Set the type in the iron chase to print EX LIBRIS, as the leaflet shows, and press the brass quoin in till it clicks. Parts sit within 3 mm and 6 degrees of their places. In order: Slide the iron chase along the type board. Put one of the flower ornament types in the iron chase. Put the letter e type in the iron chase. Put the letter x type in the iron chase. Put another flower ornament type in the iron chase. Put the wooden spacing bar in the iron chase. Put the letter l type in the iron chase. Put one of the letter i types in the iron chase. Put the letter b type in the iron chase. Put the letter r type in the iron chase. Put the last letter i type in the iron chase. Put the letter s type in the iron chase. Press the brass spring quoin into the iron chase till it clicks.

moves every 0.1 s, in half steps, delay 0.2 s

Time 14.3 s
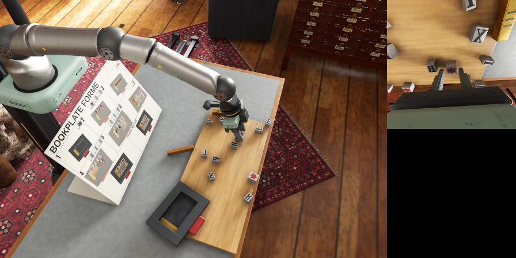C553 R536720406533594490529500596025e434638434

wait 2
R500478500
R496456496500498500500
R481448478500488502500
R461458455500474504500
R444472435500464506500
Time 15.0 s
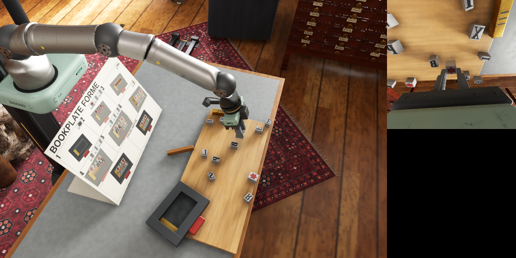C553 R533712403532594492522500597025e432631432

R434484424500458506500
R430492420500452506500
R430494420502450506500
R428494418502448504500
R428498418502446502500
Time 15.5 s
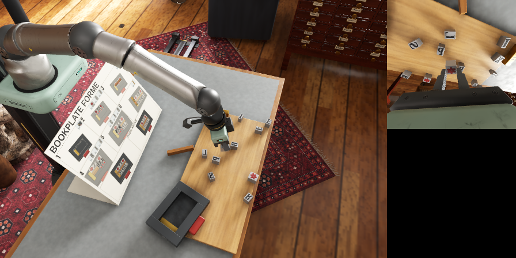C553 R517708384528596504484500599025e421621413

R430498418502446500500
R430496420502448498500
R430496420504450496500
R430498420504452496500
R434504424502458494500
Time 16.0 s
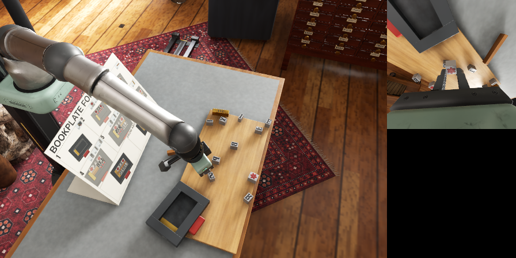C553 R497708362523595519439499579025e409625395

R442508435502466494500
R461514455502478496500
R479520475502488500500
R490512490500494500500
hold
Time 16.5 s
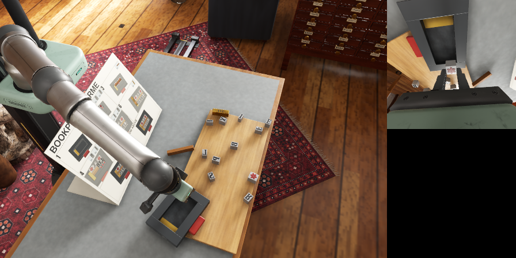C553 R484711347520594528419500559025e404635386

R500500500
hold
hold
hold
R500510500502500498500
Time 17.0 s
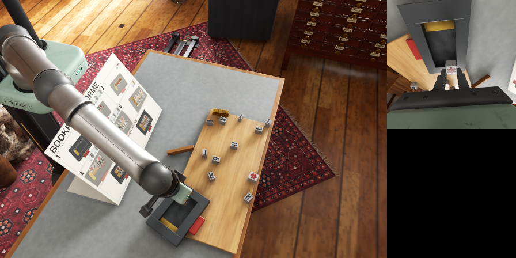C553 R484711347520594528419500559025e403636386

R502524500504500498500
R502530500
R502528502
R498518504500500498500
R498508506
